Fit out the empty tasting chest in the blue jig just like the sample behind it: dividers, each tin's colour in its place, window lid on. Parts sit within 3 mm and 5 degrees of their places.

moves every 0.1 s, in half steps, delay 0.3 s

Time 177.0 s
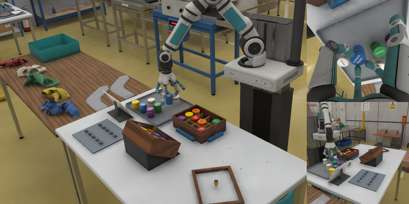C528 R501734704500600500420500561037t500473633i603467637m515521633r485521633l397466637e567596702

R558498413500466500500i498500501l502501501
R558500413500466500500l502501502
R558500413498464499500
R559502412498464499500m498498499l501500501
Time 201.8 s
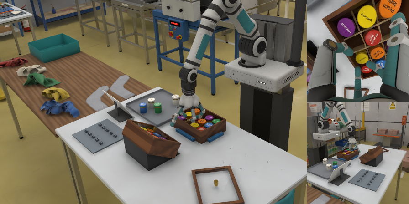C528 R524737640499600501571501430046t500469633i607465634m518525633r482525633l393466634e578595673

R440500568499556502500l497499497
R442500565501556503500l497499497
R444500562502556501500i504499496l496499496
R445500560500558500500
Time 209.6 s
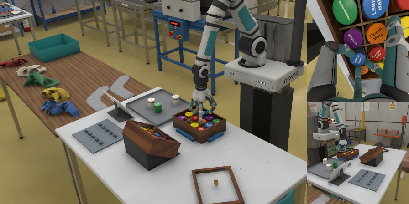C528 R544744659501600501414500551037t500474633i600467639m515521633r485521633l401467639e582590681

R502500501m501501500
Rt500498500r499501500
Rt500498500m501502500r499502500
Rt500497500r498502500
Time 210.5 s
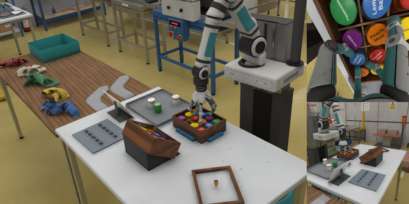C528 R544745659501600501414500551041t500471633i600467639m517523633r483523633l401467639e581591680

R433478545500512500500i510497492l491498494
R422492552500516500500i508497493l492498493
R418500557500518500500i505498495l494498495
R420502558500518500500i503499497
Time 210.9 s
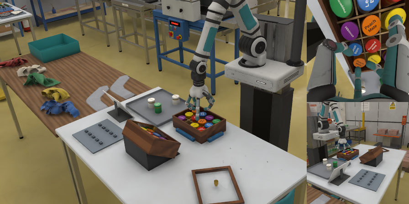C528 R539738663500600501415499553046t500469633i603466637m518525633r482525633l397466637e586588685

R420502558500520500500l498499498
R418500557501520503500i502500499
R418500557501520503500l500500499
R421502556502520501500l497499497
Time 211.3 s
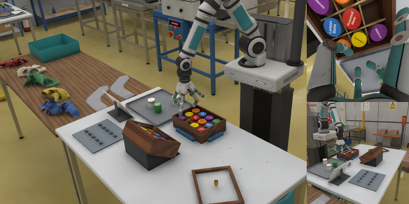C528 R522737674501600500423500563046t500469633i611464630m518525633r482525633l388464630e577591689

R421502556500518500500
R422500555500516500500l496499496
R429500552501514503500
R439500544501512503500l497499497
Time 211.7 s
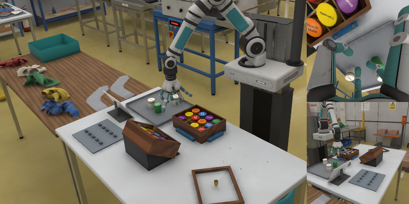C528 R504738686500600500433500574046t500469633i613464629m518525633r482525633l391464632e567596694

R455500533502508501500
R469500523500506500500
R485498512
hold
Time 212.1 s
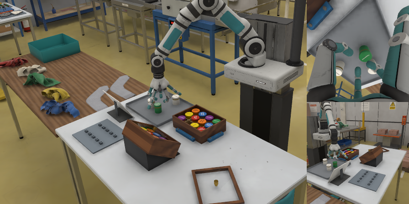C528 R488738697500600500441500581046t500469633i613464629m518525633r482525633l390464632e559603699

hold
hold
hold
hold
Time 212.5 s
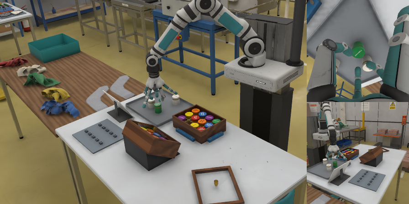C528 R483738700501600500444501583046t500469633i613464629m518525633r482525633l388464630e556605700

R503498499
R504498498
hold
hold
hold
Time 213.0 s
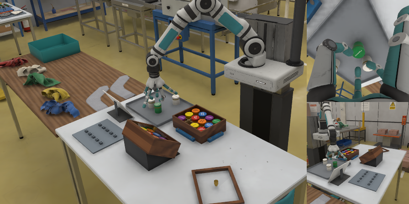C528 R484738700500600500444500583046t500469633i613464629m518525633r482525633l388464630e557605700

R502518501
R503536499
R503540499
R503530499
R502516501
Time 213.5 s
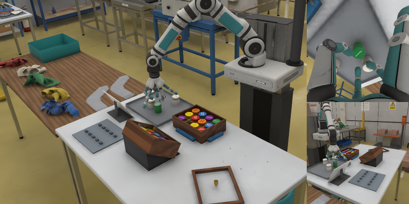C528 R484740699500600500444500583046t500469633i613464629m518525633r482525633l388464630e556605700

hold
hold
Rm499498500r501498500l499500499
Rt500504500m497495500r503495500
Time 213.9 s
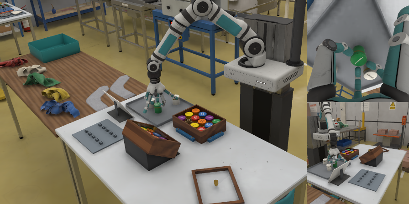C528 R484747699501600500444501583046t500469633i613464629m518525633r482525633l388464630e552609700

hold
Rt500503500m497496500r503496500l498499498
Rt500503500
Rt500503499i499500500m499499499r501499499l498499498
R503496499t500504498i497501503m498498498r502498498l501500501
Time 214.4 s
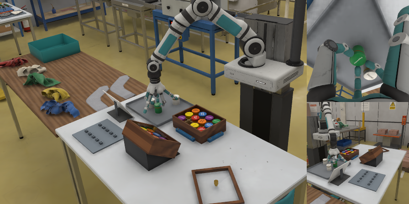C528 R484747699500600500444500583039t500472633i613464629m516522633r484522633l389464631e552609700

R503486499i495501504l503501503
R502468501i494502505l504501504
R502442501502502501500i494502505m499497498l504501503
R504424498502506501500i494502505r502497498l503501503
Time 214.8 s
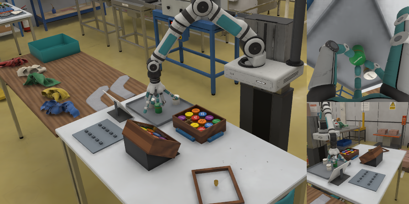C528 R484746699500600500444500583036t500473633i612464630m515521633r485521633l389464631e553609700

R518420476500510500500i494502504
R536432452500512500500
R551458431500514500500
R560484417500518500500
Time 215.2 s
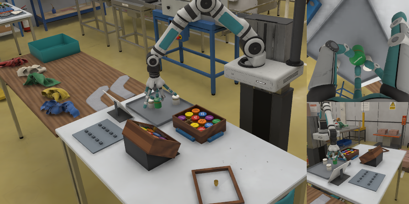C528 R484736699500600500445500584036t500473633i605466636m515521633r485521633l395466636e558603700

R563498412498518499500
R563500412498518499500i499500501l501500501
R563502412500518500500
R563502412500518500500
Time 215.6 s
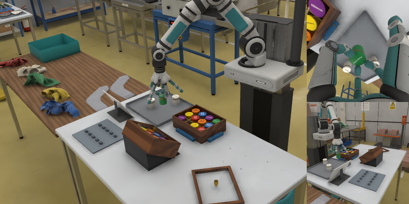C528 R494726685499600501455499589036t500473633i600468639m515521633r485521633l394466636e569595694

R563502412498518499500
R563502417498518499500
R558500421498514499500
R553500429498510499500
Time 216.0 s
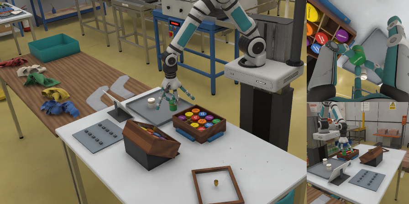C528 R507727666499600501467499594036t500473633i600468639m515521633r485521633l395466636e576592687

R540500445500508500500
R527500465
R512500484498502499500
R505500496
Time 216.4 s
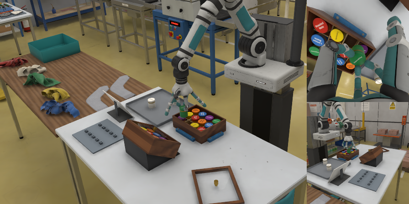C528 R519728649500600501478499597036t500473633i600468640m515521633r485521633l395466636e581591681

hold
hold
hold
hold
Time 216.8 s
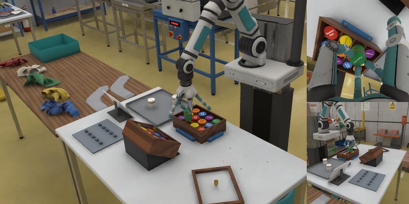C528 R523728644500600501480499598036t500473633i600468640m515521633r485521633l395466636e582590679

R500498504
hold
hold
R501498503
hold
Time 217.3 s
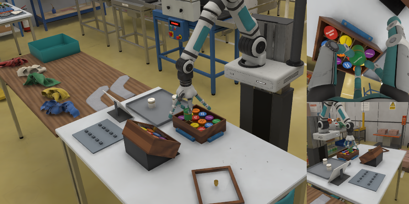C528 R523728644500600501480500598036t500473633i600468640m515521633r485521633l395466636e582590679

R501500503
R500512504497500501500
R497524505
R498538503
R501546503
R501546503t500504498m499498500r501498499l499500499
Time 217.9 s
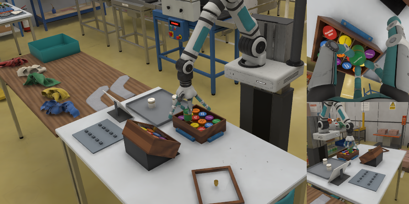C528 R523730644500600500480500598036t500473633i600468640m515521633r485521633l395466636e582591679

R501542503
R501534503
R503526502
R502516501
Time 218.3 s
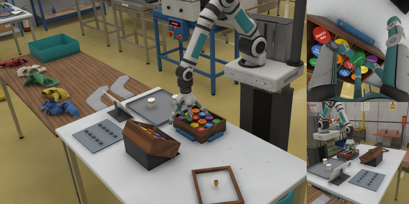C528 R522740644500600500480500598036t500473633i600468640m515521633r485521633l396466637e576595676

R502510501t500503498l498499498
Rt500501500m500499500r500499500l499500499
R501502503t500499500m501500500r500501500l499500500
Rm501501500
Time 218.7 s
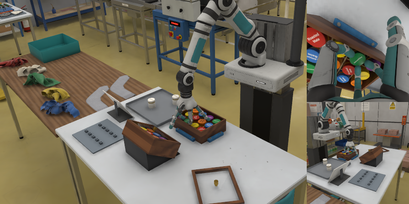C528 R522745644500600499480501598036t500474633i600468640m515521634r484521633l398467638e572598674

Rt500499500r499502500
Rt500498500m502503501
Rt500497500r499502500l501500501
Rt500497500m503504502
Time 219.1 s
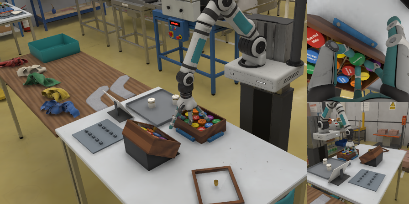C528 R522745645500600500480500598037t500473633i600468640m515520632r484522633l398467639e572598673

R502490501t500497500r499501500l501500501
R502478501m503504503l499500499
R501464503t500498500m501502501
R501454503t500501500i506498496m500500499l494498496
R501454503t500502500i509497493l492497493
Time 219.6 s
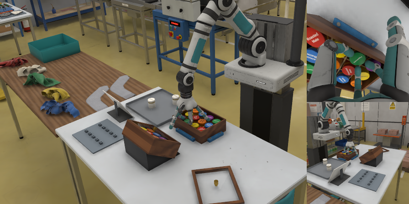C528 R523745645500600499480500598042t500470633i600468640m517523633r483524633l398467639e572598674

R502464501i510497492m499499499l493498494
R502480501503500499500i508497493r501499499
R499492502l496499497
Ri503499497l490497491
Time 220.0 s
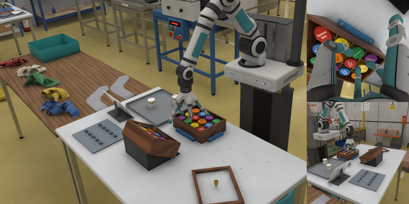C528 R522736645500600499480501598044t500470633i604466637m517524634r483524633l397466637e577594677

R501498503m500500499l491497492
Rt500498500i501500499m501501499r499502500
Rt500495502m503504502r497504502
Rt500492506m505507506r495507506l496499496
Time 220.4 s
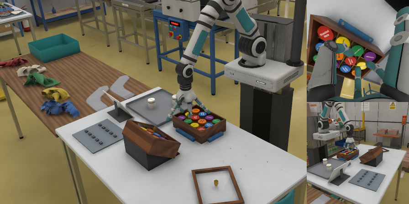C528 R522734645500600501480499598042t500471633i612464630m517524633r483523633l394466635e578593677

Rt500490510m506508511r495507509l497499497
Rt500490511m507509511r495506509
Rt500490508m507509508r493509508
Rt500490504m507509504r492510506
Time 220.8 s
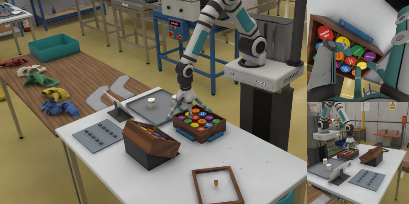C528 R522734645500600501480499598050t500466635i612464629m519527635r481527635l389464631e579593677

Rt500489501m506509501r492511503
Rt500489500m507509500r493510501
Rt500488500m507509500r493510500
R501496498t500488500m507510500r493510500
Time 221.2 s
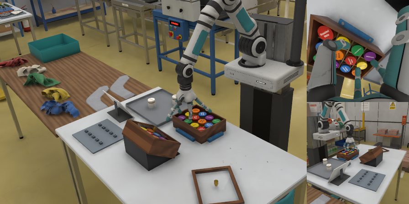C528 R522734645500600501480499598077t500454647i613464629m528538646r473537646l389464631e579593677

R503484492498496499500t500488500m507510500r493510500
R505476482497486501500t500489500m507510500r493510500
R507480474497468501500t500489500m507509500r493509500
R509490470497450501500t500489500m507509500r493509500
